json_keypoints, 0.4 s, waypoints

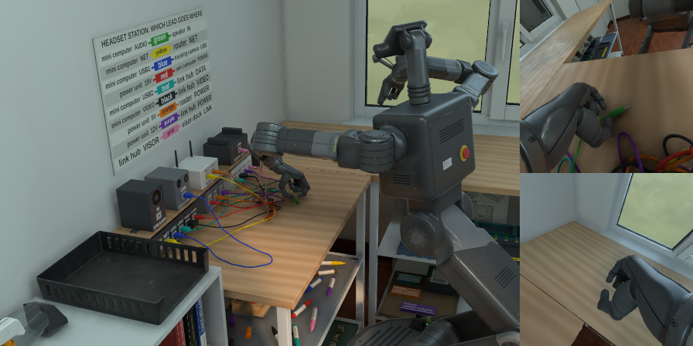R 398 -337 266, 35 21 -91, 52 -85 0, 6, tips 18 32 107, 18 63 107, 7 44 74, -10 40 66, -21 39 59. L 478 59 6, -21 15 -97, 58 81 0, 7, tips 18 -31 106, 18 -62 108, 6 -43 74, -10 -40 66, -21 -39 59. Base. Camera -786 1531 907, 65 -66 -38, -73 -68 -6
{"right": {"points": [356.1, -362.2, 375.7, 391.0, -325.8, 266.0, 404.8, -348.3, 266.1], "thumb": [17.7, 31.9, 106.5], "index": [17.8, 62.6, 107.4], "middle": [6.7, 43.9, 74.3], "ring": [-9.5, 40.1, 65.7], "little": [-21.3, 39.2, 59.4]}, "left": {"points": [503.6, 40.9, 121.8, 485.8, 69.7, 5.9, 470.5, 48.1, 5.9], "thumb": [17.7, -31.4, 106.4], "index": [18.0, -62.4, 108.1], "middle": [5.9, -43.4, 74.3], "ring": [-9.8, -40.3, 65.8], "little": [-21.1, -38.9, 59.2]}, "base": [0.0, 0.0, 0.000]}

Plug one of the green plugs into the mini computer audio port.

{"right": {"points": [355.9, -362.1, 375.7, 391.0, -325.8, 266.1, 404.6, -348.1, 266.2], "thumb": [17.6, 32.1, 106.5], "index": [17.9, 62.9, 107.4], "middle": [6.6, 44.0, 74.5], "ring": [-9.5, 40.1, 65.3], "little": [-20.7, 39.0, 59.1]}, "left": {"points": [501.4, 43.1, 111.2, 483.7, 71.7, -4.7, 468.5, 50.3, -4.7], "thumb": [17.8, -31.5, 106.8], "index": [17.9, -62.3, 108.1], "middle": [5.8, -43.3, 74.3], "ring": [-9.9, -40.6, 66.5], "little": [-20.8, -38.9, 59.2]}, "base": [0.2, 0.0, 0.000]}
